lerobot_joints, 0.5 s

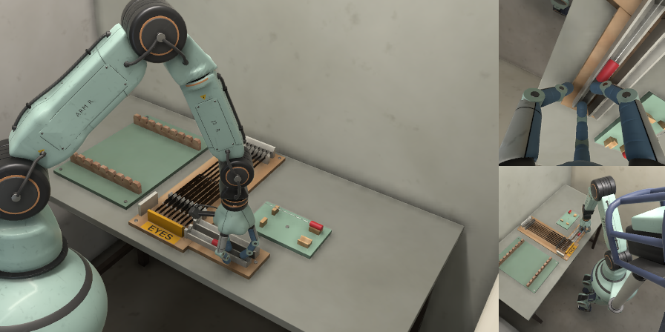R joints 53 37 118 16 21 -52, 231 -349 30, 0 0 -100, 96 -28 0, 31, tips 0 -24 147, 20 11 147, -21 12 147. Torso joints 284. Base. Camera -728 -626 989, 79 20 -58, 28 -96 5
{"j1.pos": 53.3, "j2.pos": 37.2, "j3.pos": 118.3, "j4.pos": 16.1, "j5.pos": 20.7, "j6.pos": -51.8, "grip.pos": 22, "thumb_x.pos": 0.0, "thumb_y.pos": -23.5, "thumb_z.pos": 146.7, "index_x.pos": 20.2, "index_y.pos": 11.3, "index_z.pos": 146.8, "middle_x.pos": -20.5, "middle_y.pos": 12.1, "middle_z.pos": 146.9, "t1.pos": 283.9, "forward.pos": 0.0, "left.pos": 0.0, "turn_left.pos": 0.0}

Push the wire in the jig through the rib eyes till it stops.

{"j1.pos": 48.1, "j2.pos": 34.9, "j3.pos": 123.4, "j4.pos": 17.8, "j5.pos": 17.5, "j6.pos": -48.5, "grip.pos": 22, "thumb_x.pos": 0.0, "thumb_y.pos": -23.2, "thumb_z.pos": 146.7, "index_x.pos": 20.8, "index_y.pos": 11.4, "index_z.pos": 146.9, "middle_x.pos": -19.9, "middle_y.pos": 12.2, "middle_z.pos": 147.0, "t1.pos": 283.8, "forward.pos": 0.0, "left.pos": 0.0, "turn_left.pos": 0.0}
